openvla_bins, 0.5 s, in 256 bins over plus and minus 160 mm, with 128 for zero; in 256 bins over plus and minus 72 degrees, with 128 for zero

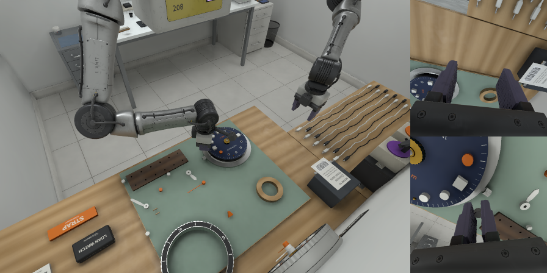R -2 36 848, -2 64 76, -13 76 -64, 11. L 374 -96 826, -1 64 77, 63 61 -49, 60. Base. Camera 756, 2 -64 -77

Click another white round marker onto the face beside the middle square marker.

184 80 181 128 118 116 0 128 128 128 128 128 128 163 128 128 128
